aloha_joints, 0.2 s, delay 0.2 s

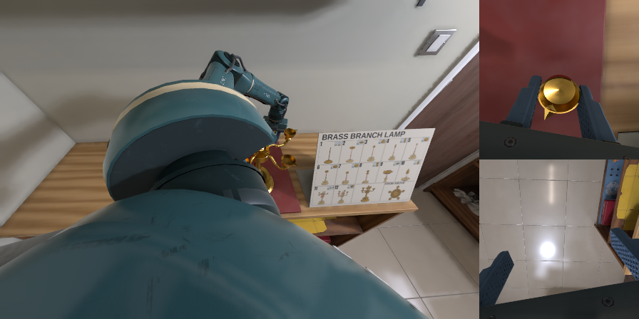R joints 139 43 -100 115 -48 97 -109, 320 -148 488, 0 0 -100, 0 100 0, 110. L joints 85 73 -122 64 -73 57 44, 397 597 76, -1 0 -100, 84 -54 0, 40. Torso joints 491. Base. Head 72 49. Camera 54 74 616, 21 62 -75, 95 -32 0
[1.478, 1.272, -2.130, 1.120, -1.279, 0.988, 0.765, 0.36, 2.427, 0.743, -1.747, 2.000, -0.833, 1.693, -1.896, 1.00, 0.491, 0.000, 0.000, 0.000, 1.248, 0.851]

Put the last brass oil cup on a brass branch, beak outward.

[1.627, 1.465, -2.048, 1.348, -1.460, 1.177, 0.245, 0.27, 2.427, 0.744, -1.747, 2.000, -0.834, 1.693, -1.896, 1.00, 0.491, 0.000, 0.000, 0.000, 1.248, 0.851]
